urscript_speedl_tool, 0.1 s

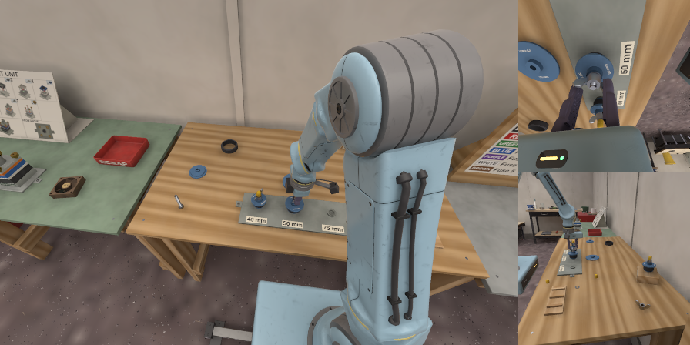R 121 567 377, -1 100 -1, 4 -1 -100, 32. Base. Camera 653, 0 76 66, 100 0 0

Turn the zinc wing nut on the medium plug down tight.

speedl(in_tool([-0.027, -0.006, 0.010, 0.02, 0.07, 2.05]), a=5)
rq_move(142)
set_base([0.000, 0.000, 0.00])
